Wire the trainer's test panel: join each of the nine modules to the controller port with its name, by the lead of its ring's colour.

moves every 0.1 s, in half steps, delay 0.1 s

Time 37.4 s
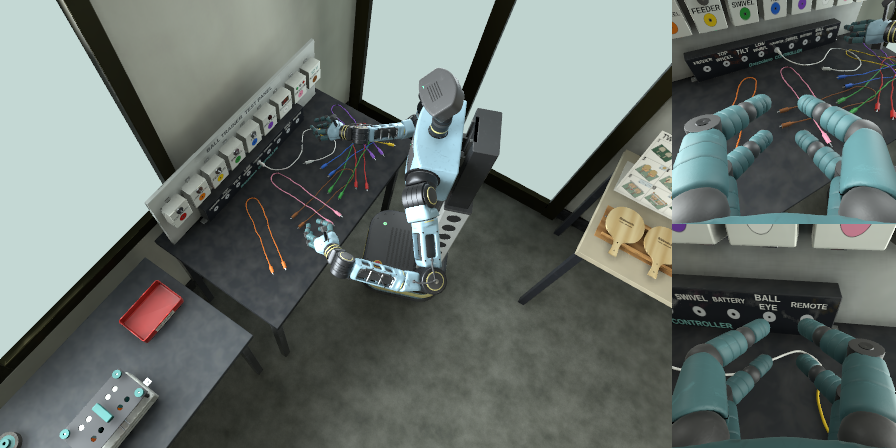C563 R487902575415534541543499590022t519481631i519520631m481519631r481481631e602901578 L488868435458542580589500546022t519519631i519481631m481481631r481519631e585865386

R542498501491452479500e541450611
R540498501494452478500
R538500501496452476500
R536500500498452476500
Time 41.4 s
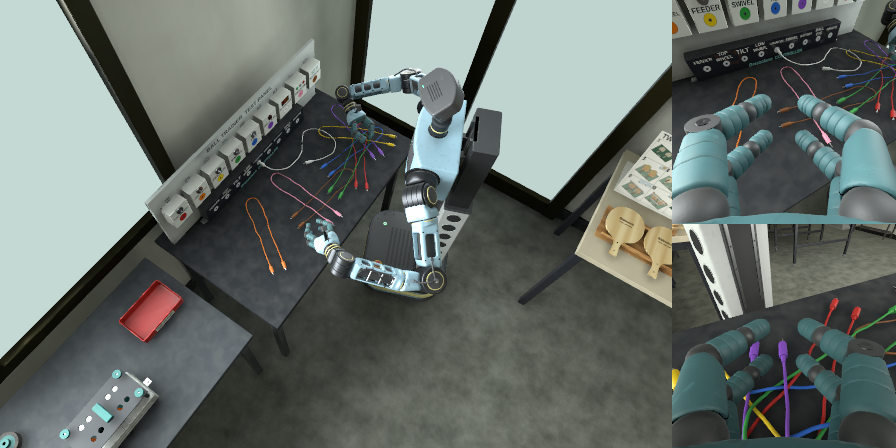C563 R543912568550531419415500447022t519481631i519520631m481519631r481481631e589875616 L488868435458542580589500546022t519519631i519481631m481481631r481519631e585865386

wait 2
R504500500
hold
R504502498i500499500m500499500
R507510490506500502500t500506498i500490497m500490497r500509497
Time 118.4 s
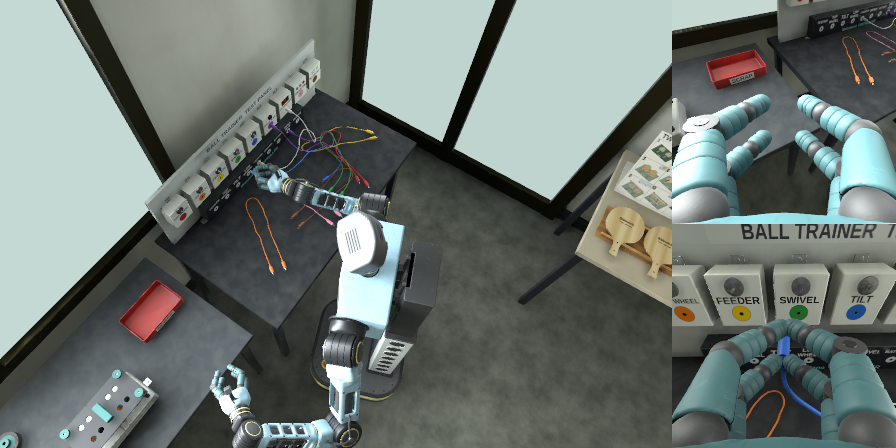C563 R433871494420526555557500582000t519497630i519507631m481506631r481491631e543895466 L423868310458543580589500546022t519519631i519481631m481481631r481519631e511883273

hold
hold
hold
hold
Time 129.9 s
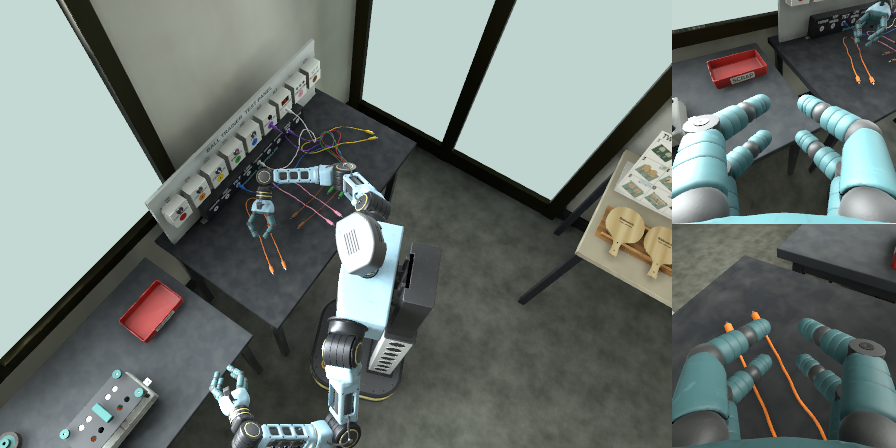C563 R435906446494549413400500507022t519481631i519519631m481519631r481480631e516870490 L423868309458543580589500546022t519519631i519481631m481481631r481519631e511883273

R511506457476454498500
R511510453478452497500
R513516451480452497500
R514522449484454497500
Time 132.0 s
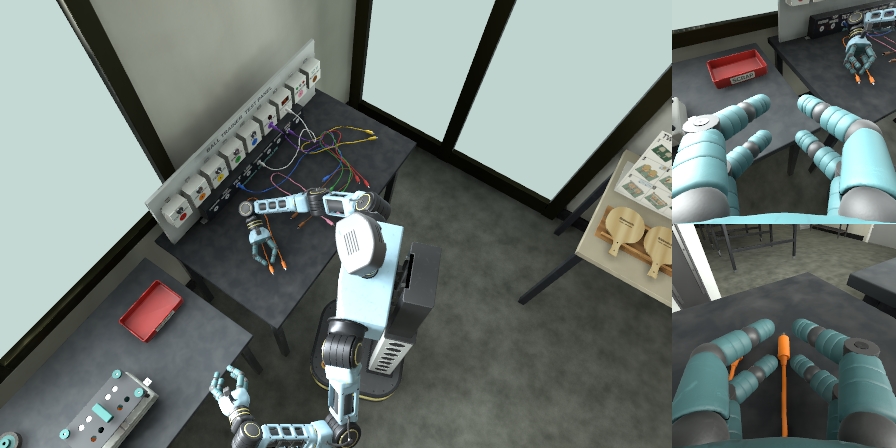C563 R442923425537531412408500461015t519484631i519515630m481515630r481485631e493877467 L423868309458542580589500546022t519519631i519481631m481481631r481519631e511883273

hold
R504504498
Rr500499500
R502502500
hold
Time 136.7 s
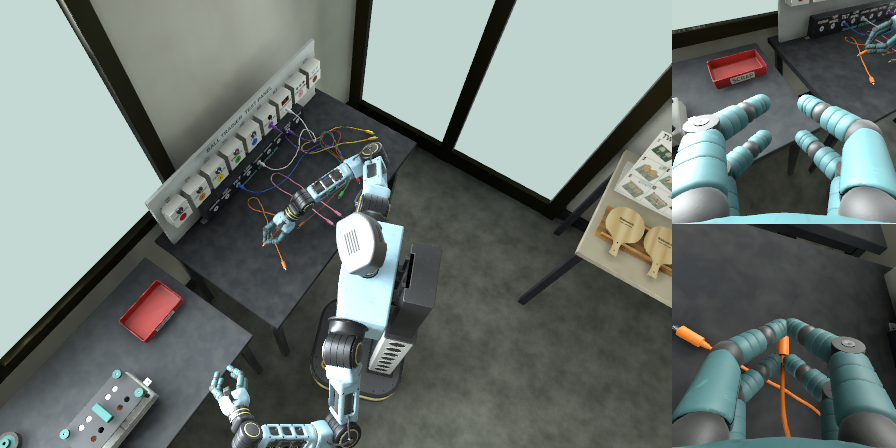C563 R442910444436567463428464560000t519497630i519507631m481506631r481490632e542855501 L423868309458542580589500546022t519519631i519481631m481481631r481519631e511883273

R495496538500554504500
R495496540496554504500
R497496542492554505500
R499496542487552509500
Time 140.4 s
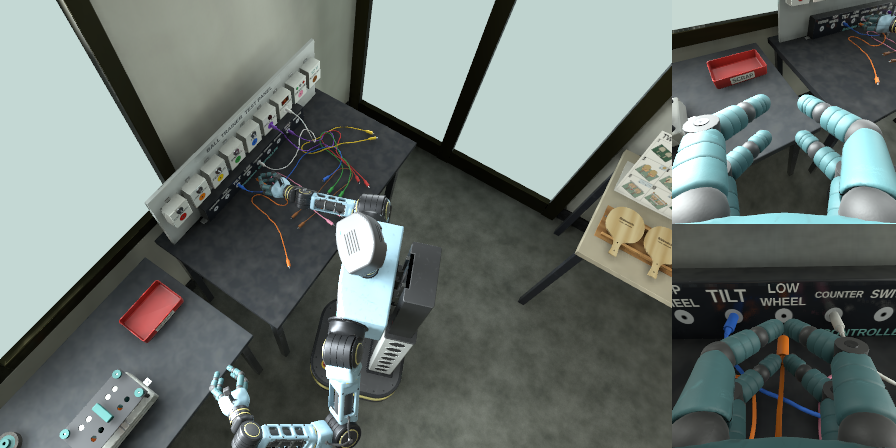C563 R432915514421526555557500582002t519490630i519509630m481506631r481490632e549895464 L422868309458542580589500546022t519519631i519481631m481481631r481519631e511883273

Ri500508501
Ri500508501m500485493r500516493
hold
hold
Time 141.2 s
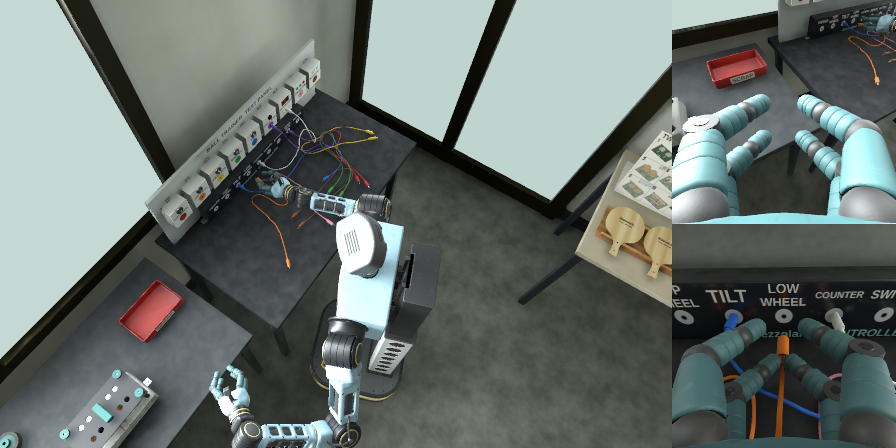C563 R431915514420525555557500582026t519477631i519520631m481507631r481490632e549895464 L423868309458542580589500546022t519519631i519481631m481481631r481519631e511883273

R472500524
R477500520502496504500
R481498517
R485498513
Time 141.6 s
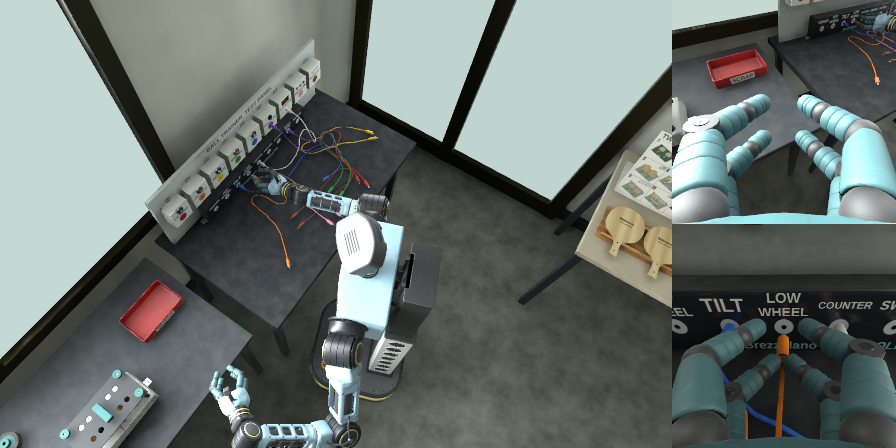C563 R427915518418522553555500584026t519477631i519520631m481507631r481490632e545895465 L422868309458543580589500546022t519519631i519481631m481481631r481519631e511883273

R487498509
R491500507
R492500505
R494500506
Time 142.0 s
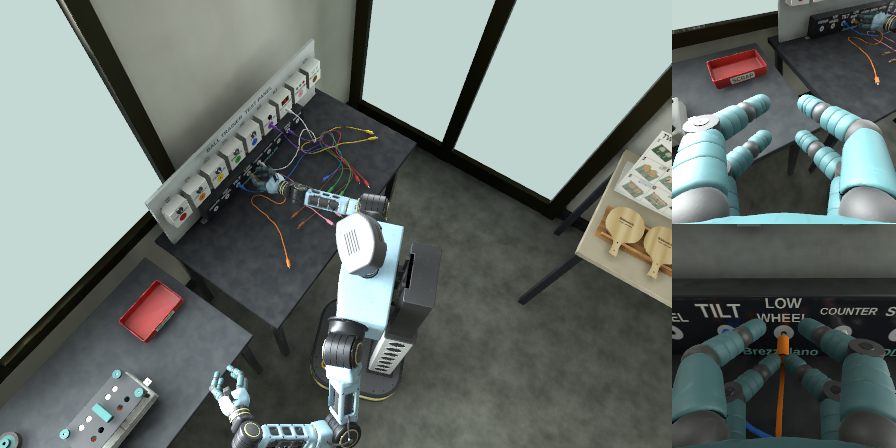C563 R425915519418522553554500584026t519477631i519520631m481507631r481490632e542895466 L423868309458542580589500546022t519519631i519481631m481481631r481519631e511883273

R494500506
hold
hold
hold
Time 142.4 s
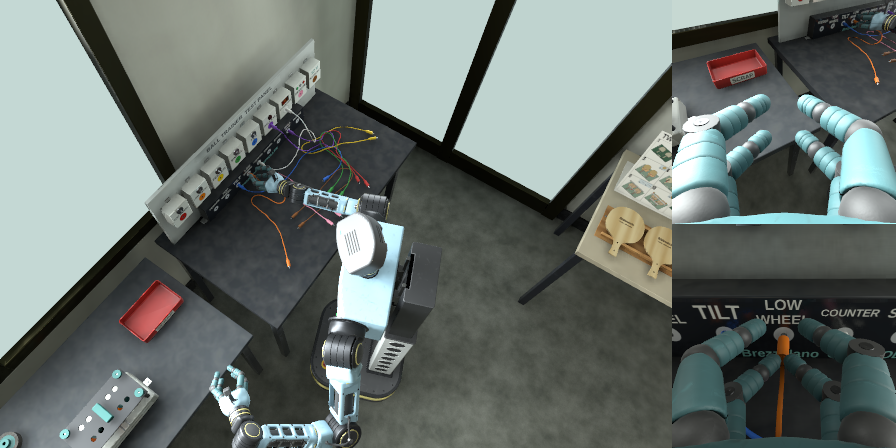C563 R424915520418522553554500584026t519477631i519520631m481507631r481490632e541895467 L423868309458542580589500546022t519519631i519481631m481481631r481519631e511883273

R494498506
R489498509
R487498511
R485500513
R483502515
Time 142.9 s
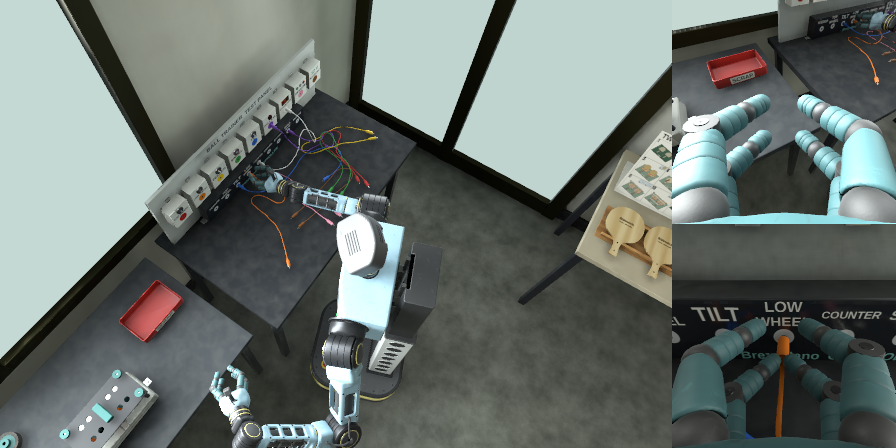C563 R423915520418522553554500584026t519477631i519520631m481507631r481490632e540895467 L423868309458542580589500546022t519519631i519481631m481481631r481519631e511883273

R481502517
R477502518
R475502520
hold
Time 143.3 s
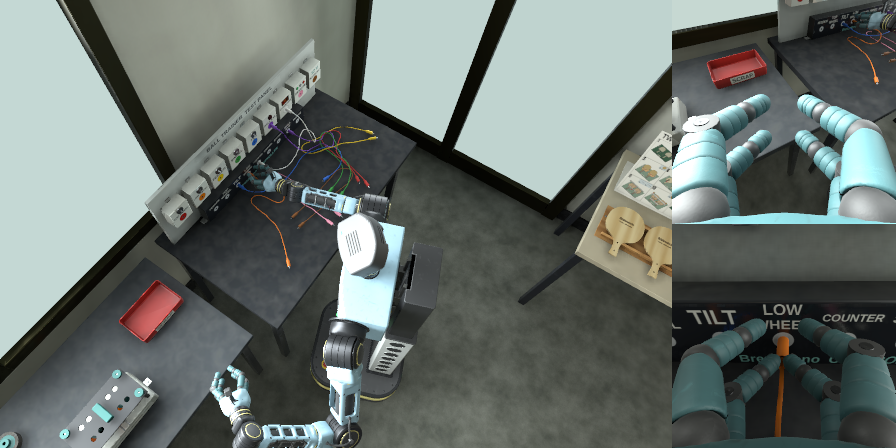C563 R422915521418523553554500584026t519477631i519520631m481506631r481490632e538895468 L423868309458542580589500546022t519519631i519481631m481481631r481519631e511883273

R483500513
R496498506i500503500
R508496499
R510496497
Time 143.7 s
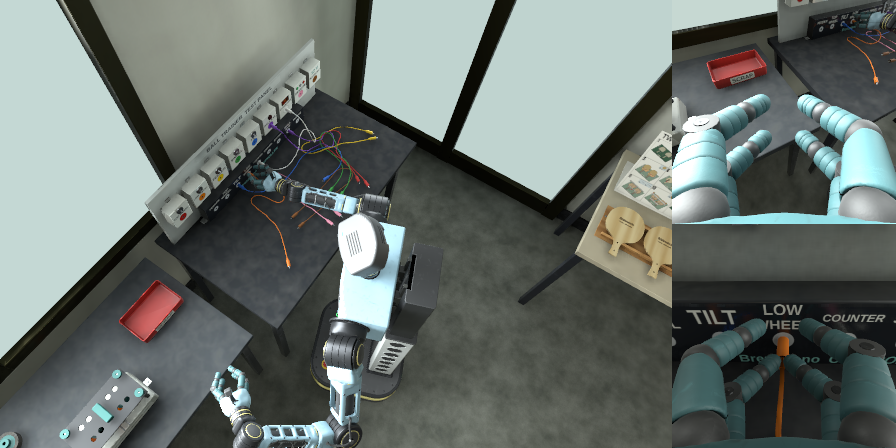C563 R422915521418523553554500584027t519477631i519521631m481507631r481490631e538894469 L423868309458542580589500546022t519519631i519481631m481481631r481519631e511883273

R508496497
Rm500487494
hold
hold
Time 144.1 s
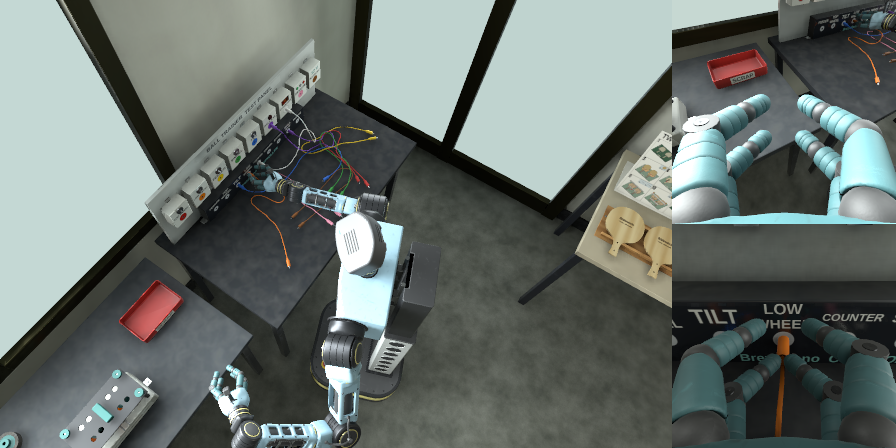C563 R422915521418522553554500584029t519477631i519523631m481507631r481490632e540895467 L422868309458543580589500546022t519519631i519481631m481481631r481519631e511883273

hold
hold
Rt500504500i500496500m500514499r500489499
Rm500517499r500488499
R513492493t500503500i500497500m500518499r500487498
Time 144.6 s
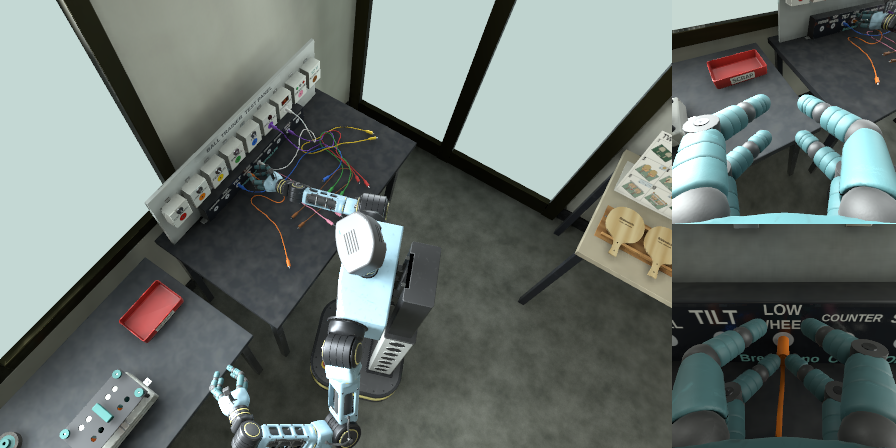C563 R423915521418522553554500584025t519479631i519521631m481511631r481487631e540895467 L422868309458542580589500546022t519519631i519481631m481481631r481519631e511883273

R523482486m500507500r500495500e530492508
R538462476m500499500r500500501
R550440467r500502501
R554418466r500502500
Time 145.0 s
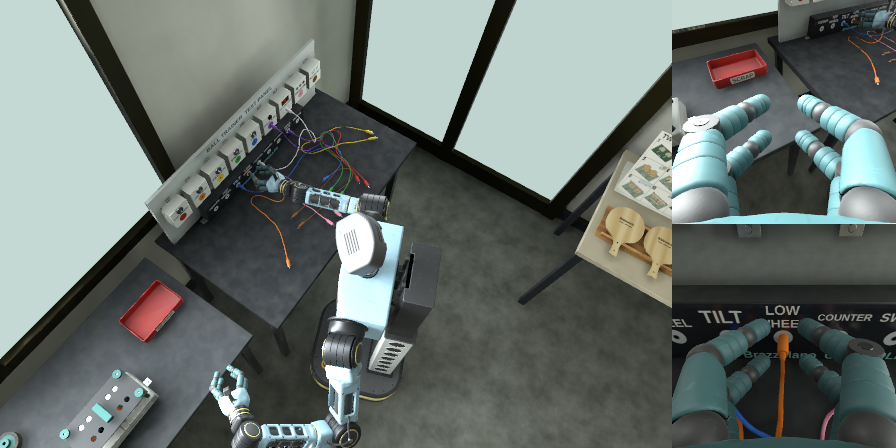C563 R426912519418522553554500584022t519481631i519519631m481521631r481479631e543894468 L422868309458542580589500546022t519519631i519481631m481481631r481519631e511883273

R551400463e564466532
R542386469e551458544
R534378474e539454551
R527374482e527452552
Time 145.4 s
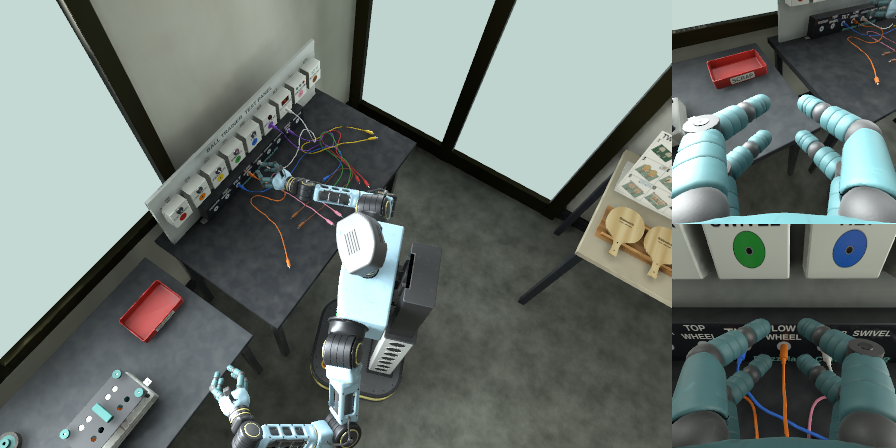C563 R434897514418522553554500584022t519481631i519519631m481520631r481481631e553890472 L423868309458542580589500546022t519519631i519481631m481481631r481519631e511883273

R523374484e515452551
R519384485e507456547
R515400487e501462538
R511424491e498472528
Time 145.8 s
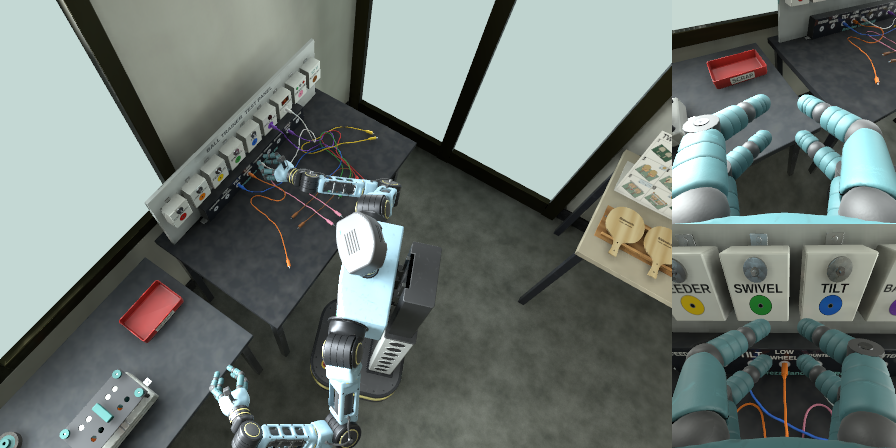C563 R437878511418522553554500584022t519481631i519519631m481520631r481481631e557882480 L423868309458542580589500546022t519519631i519481631m481481631r481519631e511883273

R506452494
hold
hold
hold
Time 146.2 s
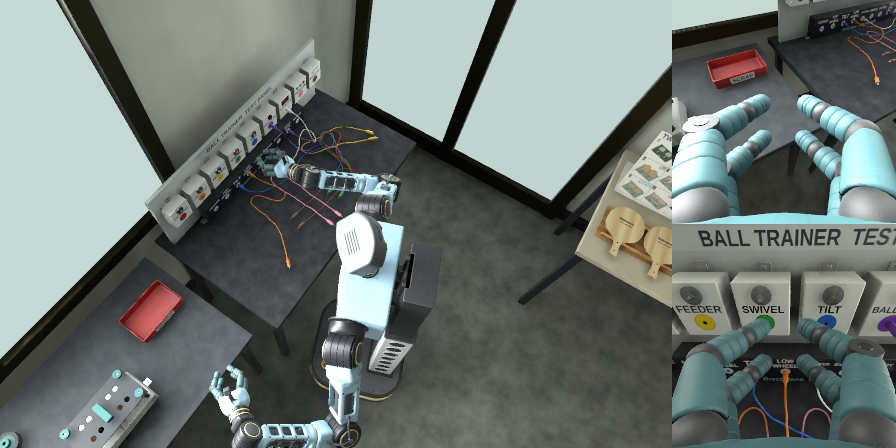C563 R438871510418522553554500584022t519481631i519519631m481520631r481481631e557879484 L423868309458542580589500546022t519519631i519481631m481481631r481519631e511883273

hold
hold
B501497496
B503488484
B505474467
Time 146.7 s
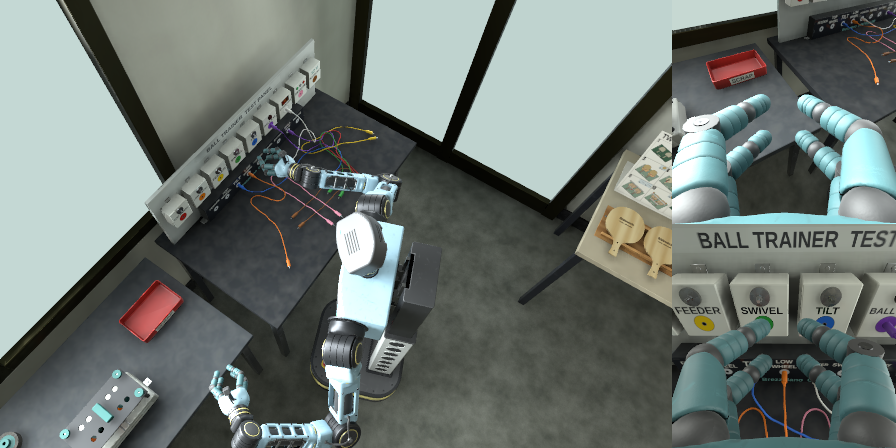C563 R439870511418522554555500584022t519481631i519519631m481520631r481481631e557879484 L422868311459542581589500546022t519519631i519481631m481481631r481519631e511883273

B507461451
B508451439
B509446432
R504498500 B509444430
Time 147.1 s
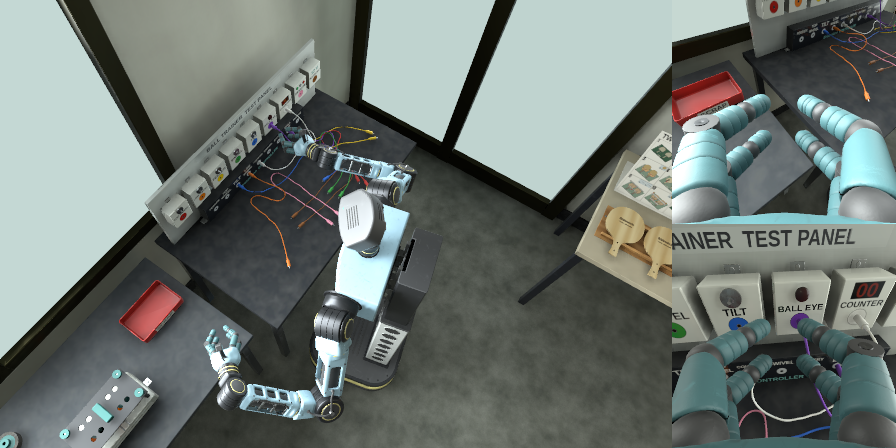C563 R462871543427522565567500574022t519481631i519519631m481520631r481481631e572879495 L415868347471543586595500532022t519519631i519481631m481481631r481519631e499883292

B509447433
B508453440
B506463452
B504475467
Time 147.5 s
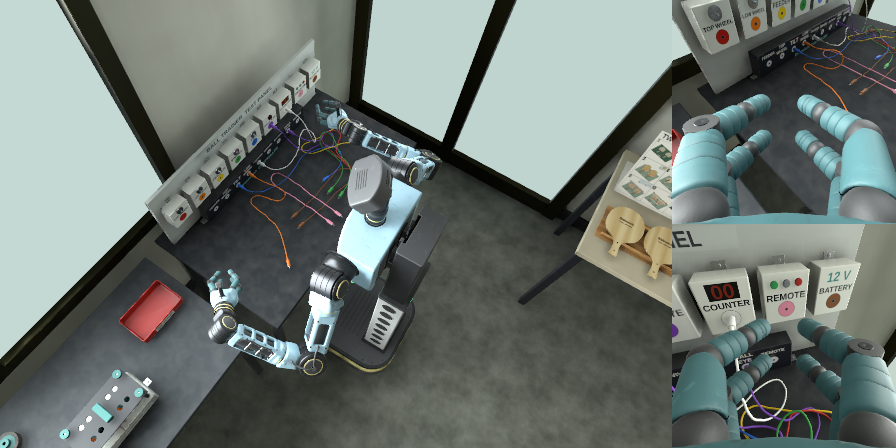C563 R497871576441522577579501561022t519481631i519519631m481520631r481481631e597879509 L414868393488543590599500514022t519519631i519481631m481481631r481519631e486883324

B502489485
hold
hold
hold
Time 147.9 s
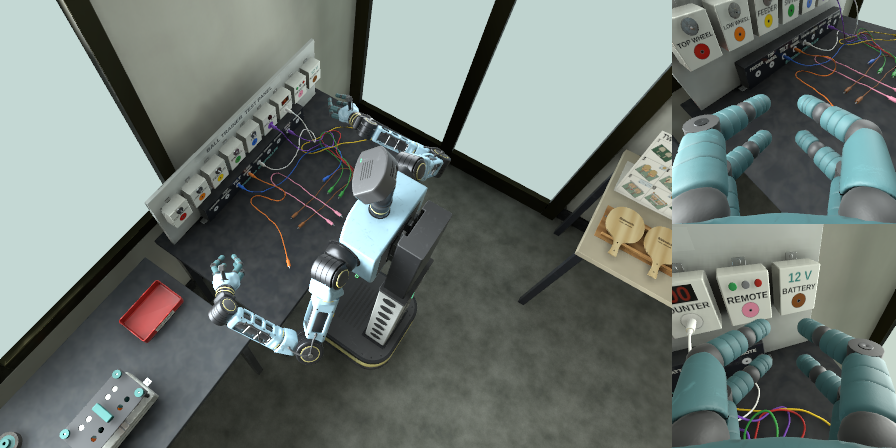C563 R505870582444522580582500557022t519481631i519519631m481520631r481481631e605879512 L415868401491542590600500510022t519519631i519481631m481481631r481519631e484883334

hold
hold
hold
hold
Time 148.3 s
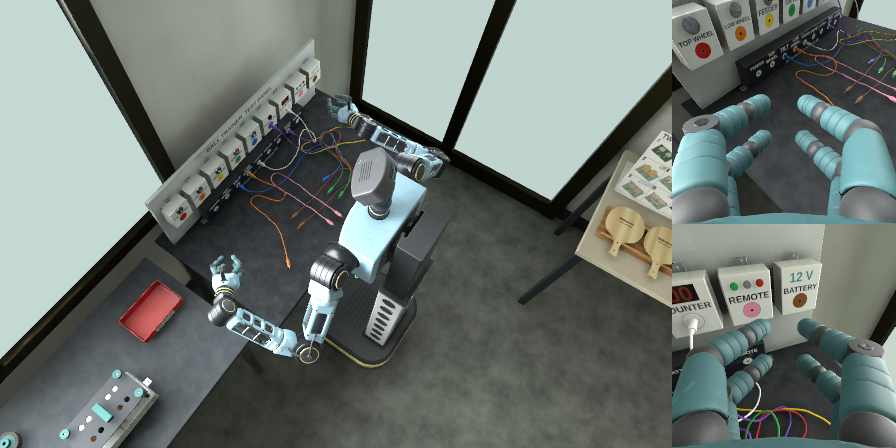C563 R505871582444522580582500557022t519481631i519519631m481520631r481481631e605879512 L415868402491543590600500510022t519519631i519481631m481481631r481519631e484883334

hold
R503498482498492498500
R506500466494484496500
R509504453489474491500
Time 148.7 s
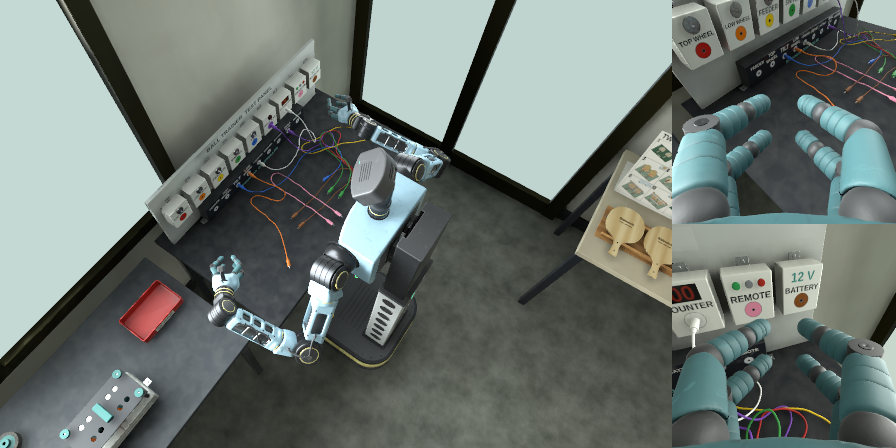C563 R505870581443522579581500559022t519481631i519519631m481520631r481481631e605879512 L415868401491542590600500510022t519519631i519481631m481481631r481519631e484883334

R508508444485468487500
R508514446481464483500
R503518452479462479500
R503522458478462474500e538416527
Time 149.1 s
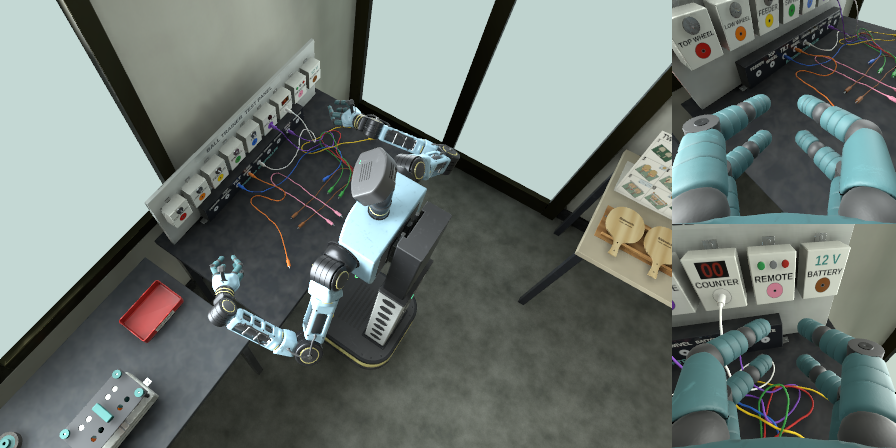C563 R506872573433533567570500571022t519481631i519519631m481520631r481481631e613872512 L415868401491542590600500510022t519519631i519481631m481481631r481519631e484883334

R501524462478462472500e526418532
R498526464478462470500
R498526466480462471500
R498526466482462471500e496464526
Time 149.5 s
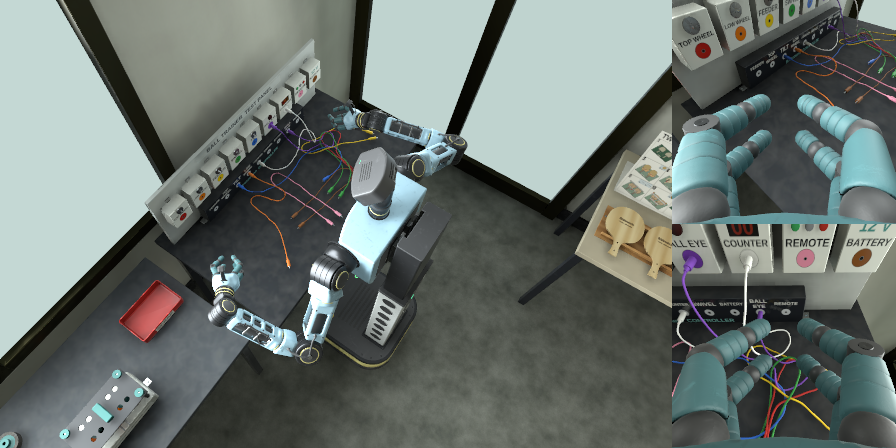C563 R506877567427550548555499584022t519481631i519519631m481520631r481481631e618860516 L415868401491542590600500510022t519519631i519481631m481481631r481519631e484883334

R498528468484460473500
R498530466488458473500
R498530466490458475500e486482523
R500532464493456480500e485494517
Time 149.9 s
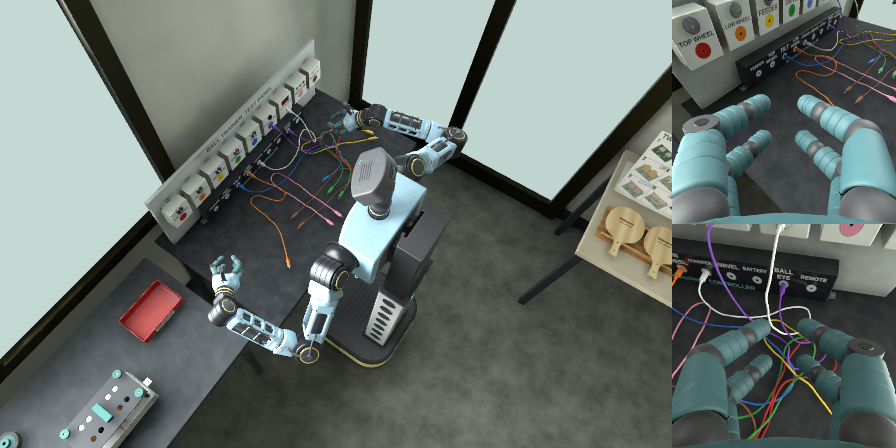C563 R505882561428564528536500593022t519481631i519519631m481520631r481481631e617854520 L415868401491542590600500510022t519519631i519481631m481481631r481519631e484883334

R500534464495452484500e487500513
R503536462497450490500e493500508
R505538462498450498500
R507538460500450506500
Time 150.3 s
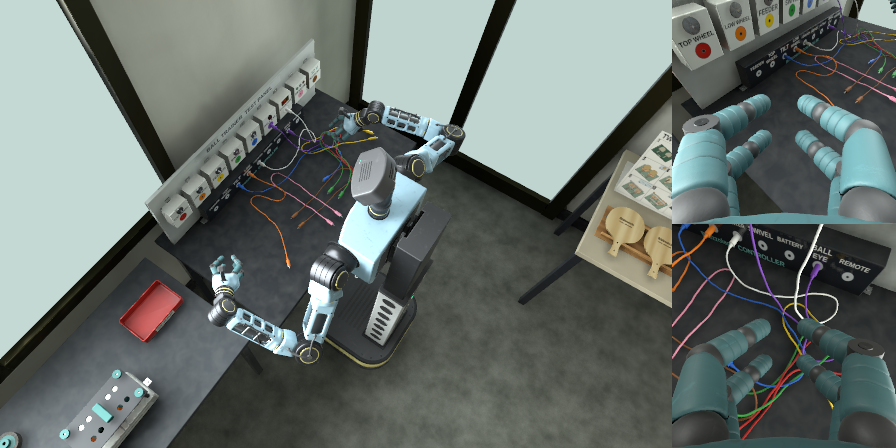C563 R505887555429570508512500599022t519481631i519519631m481520631r481481631e615853522 L415868401491543590600500510022t519519631i519481631m481481631r481519631e484883334

R509538462499452512500
R510536465499454518500
R510536467496456524500
R510534467496458528500
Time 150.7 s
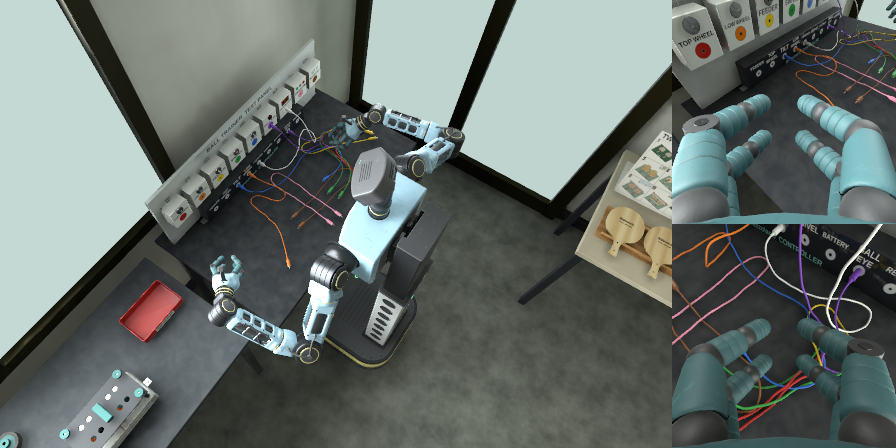C563 R506893549426566490487500599022t519481631i519519631m481520631r481481631e615856521 L415868401491542590600500510022t519519631i519481631m481481631r481519631e484883334

R510536469494458530500
R510536469492460532500
R508538470490460531500
R506540468488460531500
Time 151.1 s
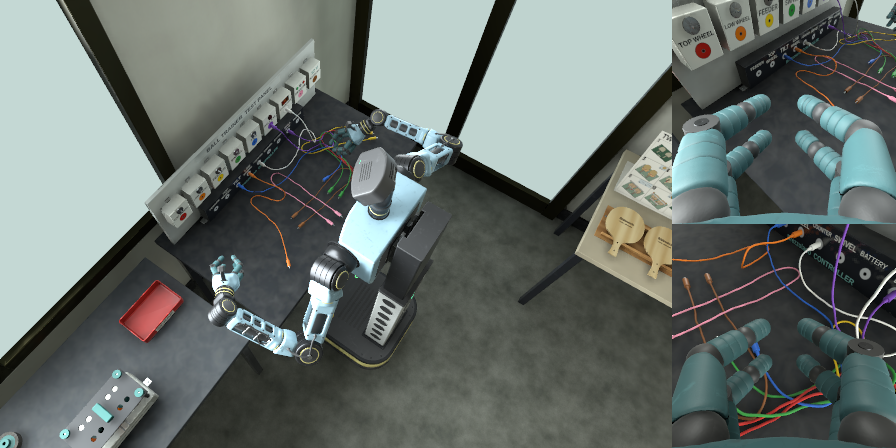C563 R508899544421553471465500594022t519481631i519519631m481520631r481481631e614863517 L415868401491543590600500510022t519519631i519481631m481481631r481519631e484883334

R504542468486460529500e462542505
R500546466486460527500
R498552466486460523500
R490554467489464517500
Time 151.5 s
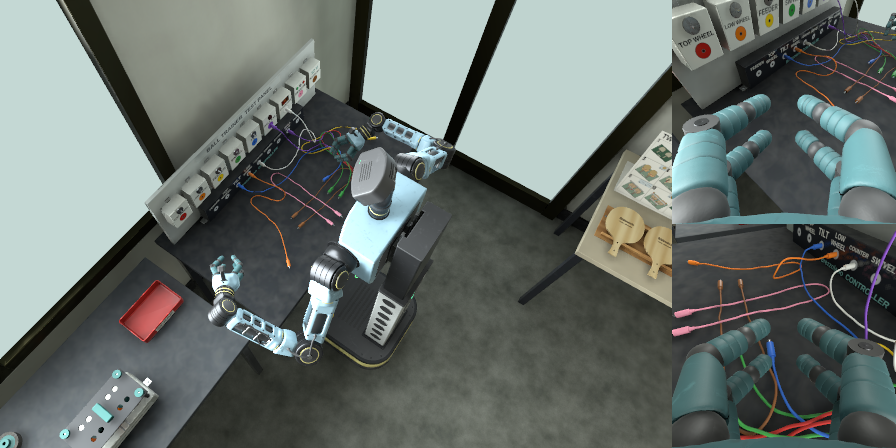C563 R508905539422538450446500584022t519481631i519519631m481520631r481481631e609870517 L415868401491543590600500510022t519519631i519481631m481481631r481519631e484883334

R486554471493470510500
R487538479496480506500
R493522487
hold
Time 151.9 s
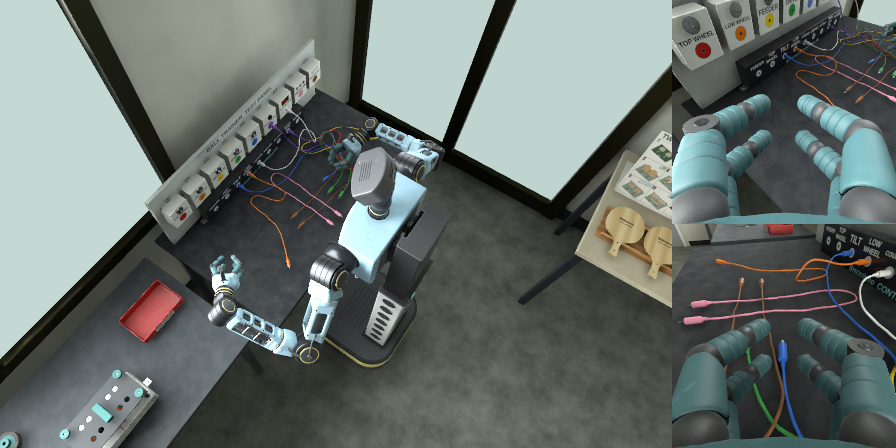C563 R506913535428531437434500575022t519481631i519519631m481520631r481481631e601876519 L415868401491543590600500510022t519519631i519481631m481481631r481519631e484883334

hold
R502500498
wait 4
R502500498
hold
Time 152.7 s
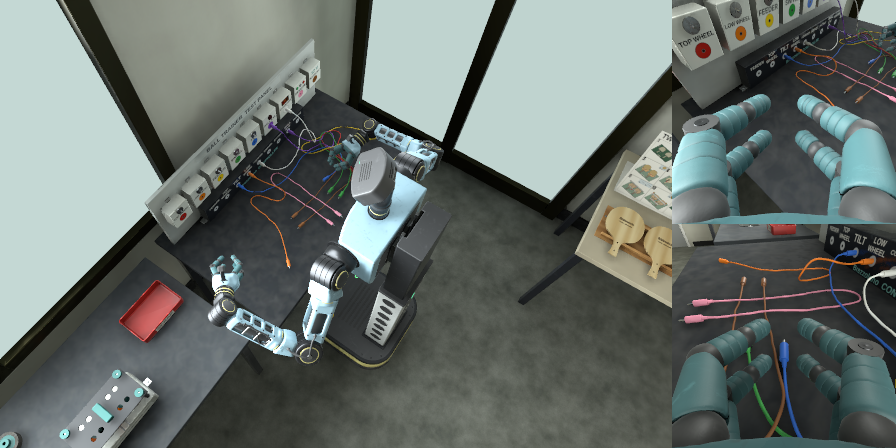C563 R506914534429531437433500575022t519481631i519519631m481520631r481481631e599877519 L415868401491543590600500510022t519519631i519481631m481481631r481519631e484883334

hold
R495514492t500502499i500496498m500498499r500503499
R489528487t500510497i500485495m500487496r500514495
R481540481t500503499i500494498m500496499r500505498
R479546481t500510497i500485494m500485495r500515494
R481544481t500496502i500506503m500504503r500495503
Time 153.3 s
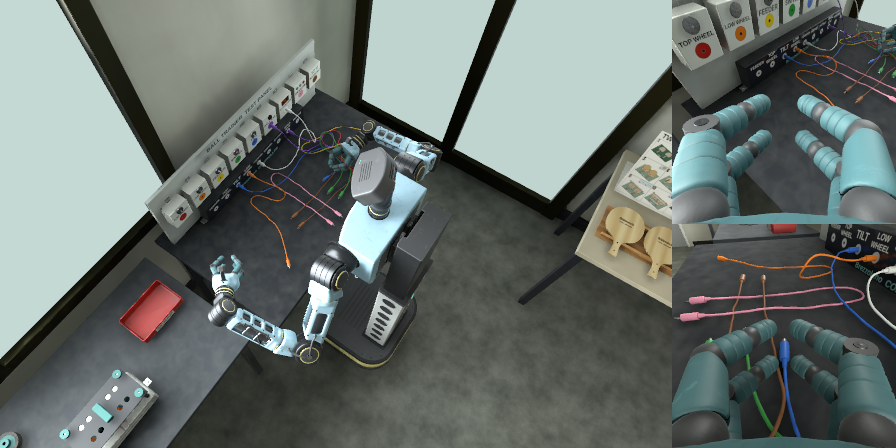C563 R505917533429531437433500574007t519487629i519510628m481513629r481489628e598879518 L415868401491543590600500510022t519519631i519481631m481481631r481519631e484883334

R483538483m500505503
R489532485i500510504
R491526489
R496518494500500498500
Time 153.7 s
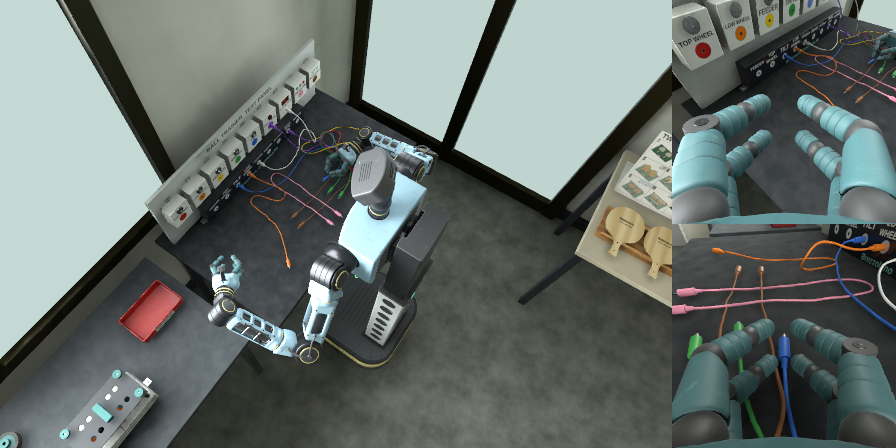C563 R502923530429530436433500574014t519484631i519515631m481515631r481485631e595882517 L415868401491543590600500510022t519519631i519481631m481481631r481519631e484883334

hold
Rr500499500
hold
Rm500501500r500498500
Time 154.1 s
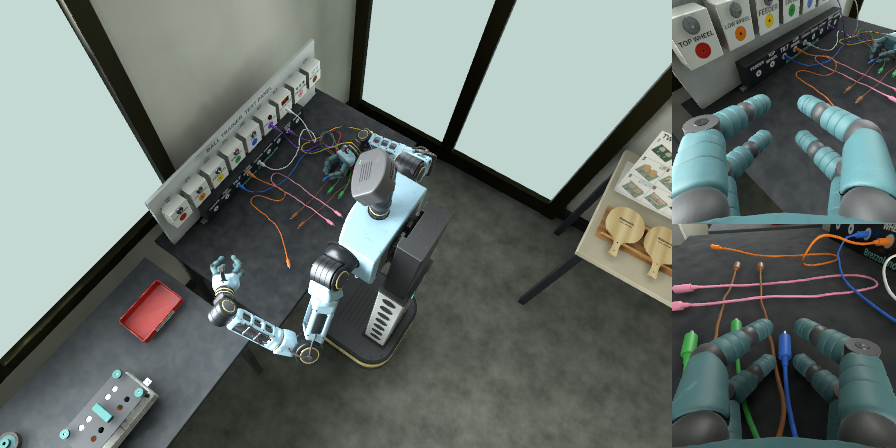C563 R501925529429531436433500574017t519483631i519517631m481516631r481484631e594883517 L415868401491542590600500510022t519519631i519481631m481481631r481519631e484883334

hold
Rt500505500i500495500m500495500r500504500
hold
Rt500505500i500495500
Rt500505500i500495500m500494500r500505500
Rt500505500i500495500m500493499r500506500
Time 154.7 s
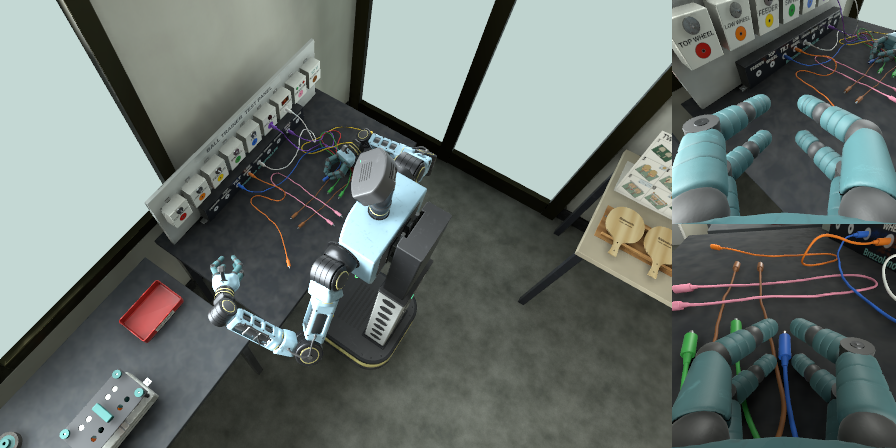C563 R501925530429531437433500575008t519488631i519512631m481515632r481485631e594883517 L415868401491542590600500510022t519519631i519481631m481481631r481519631e484883334

Rt500505500i500495500m500493499
Rt500505500i500495500m500492499r500507499
Rt500505500i500495500m500493499r500507499
Rt500506500i500494500m500498499r500507499
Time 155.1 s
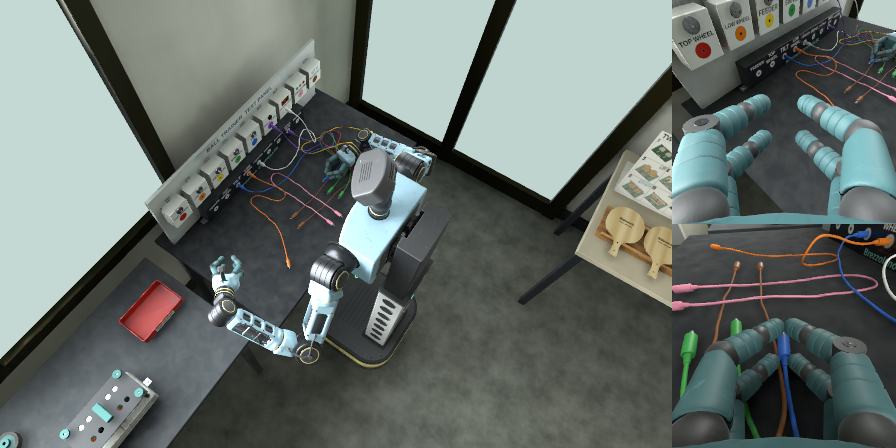C563 R501925529429531436433500574000t519493631i519508631m481511632r481488632e594883517 L415868401491542590600500510022t519519631i519481631m481481631r481519631e484883334

Rt500506499i500493499r500508499
Rr500509499
hold
Rt500504498i500494497m500497499r500508498
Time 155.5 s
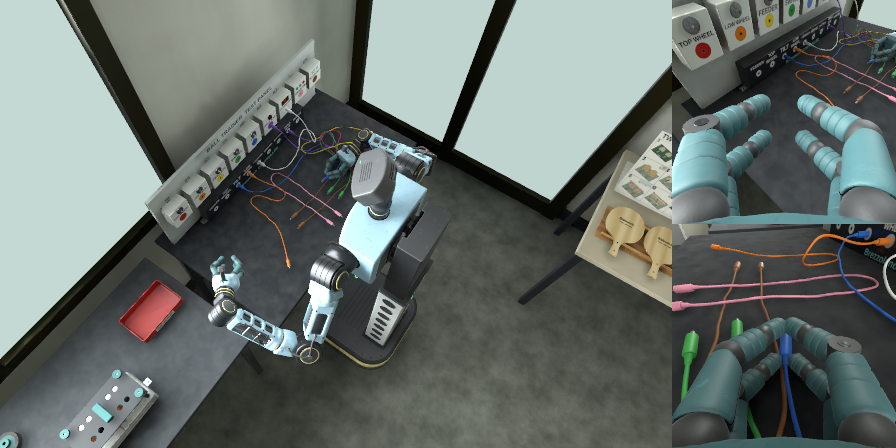C563 R501925529429531436433500574000t519495633i519507633m481512632r481491633e594883517 L415868401491542590600500510022t519519631i519481631m481481631r481519631e484883334

R498504500t500510495i500485493m500488495r500513493
Rt500517491i500474485m500476488r500524486
Rt500524485i500464475m500467479r500535476
Rt500525483i500462472m500466477r500536474
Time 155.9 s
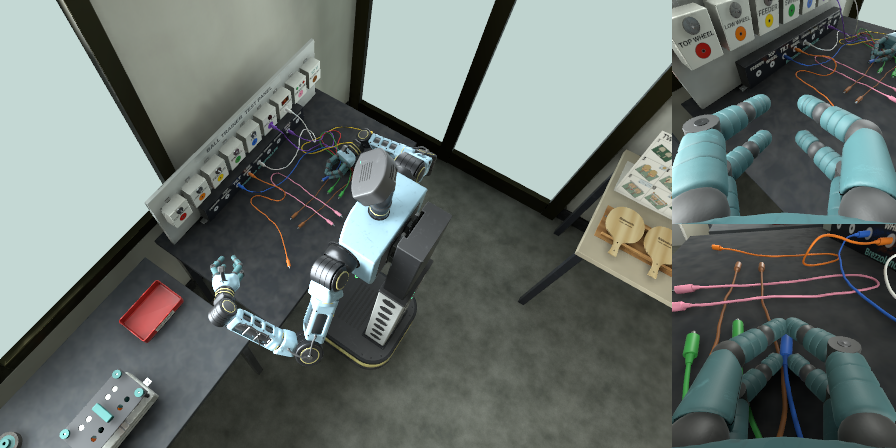C563 R501925529429531436433501574000t519496632i519507633m481510631r481492633e594883517 L415868401491542590600500510022t519519631i519481631m481481631r481519631e484883334

Rt500525484
hold
hold
hold
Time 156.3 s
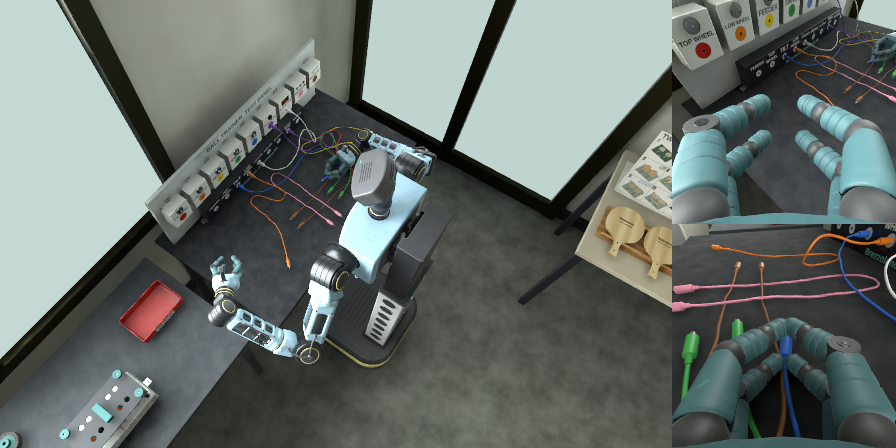C563 R501925529429531436433501574000t519497631i519507633m481509631r481492632e594883517 L415868401491542590600500510022t519519631i519481631m481481631r481519631e484883334

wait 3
R500494502
R500482502
R500466502
R502456500
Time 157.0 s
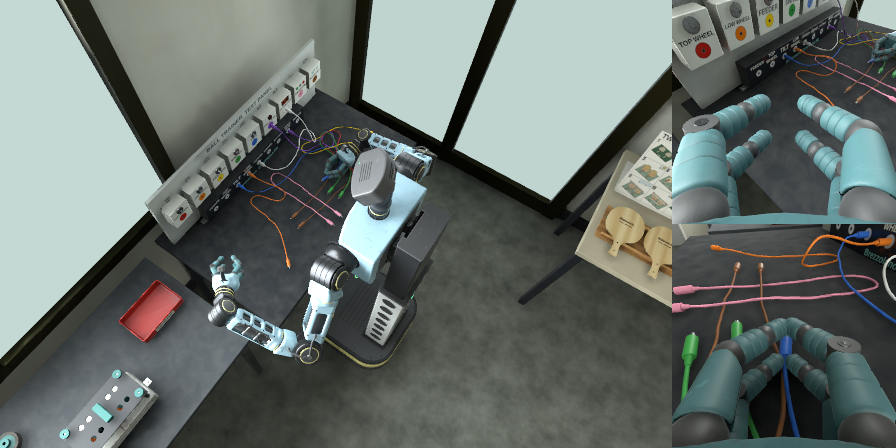C563 R501924529429531436433501574000t519497631i519507633m481509631r481493632e594882517 L415868401491543590600500510022t519519631i519481631m481481631r481519631e484883334

R502462498
hold
hold
hold
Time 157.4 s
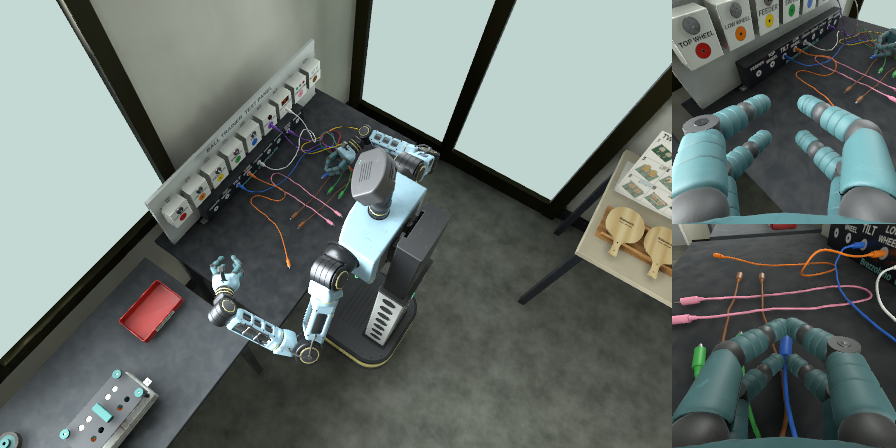C563 R501919529429531437433500574000t519497631i519507633m481509631r481493632e596881517 L415868401491542590600500510022t519519631i519481631m481481631r481519631e484883334

hold
R502498498
hold
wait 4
R498472498e509486509
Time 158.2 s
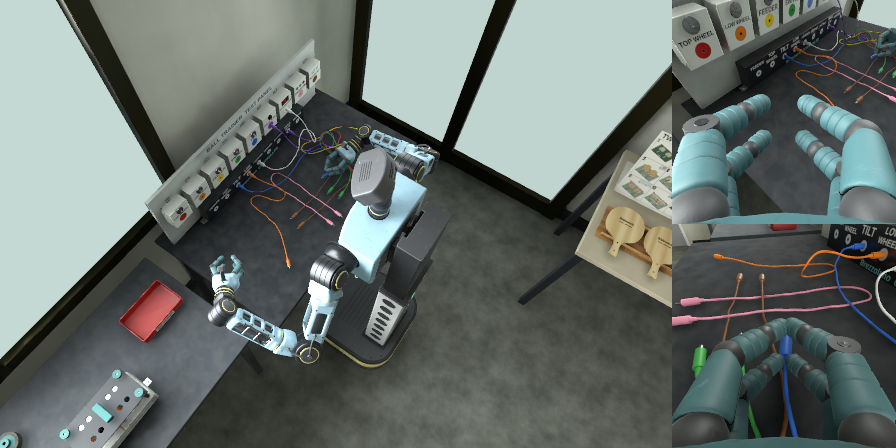C563 R501919529429531436433500574000t519497631i519507633m481509631r481493632e596880517 L415868401491543590600500510022t519519631i519481631m481481631r481519631e484883334

R492444497e515476515
R476412496
R459390491
R441378488
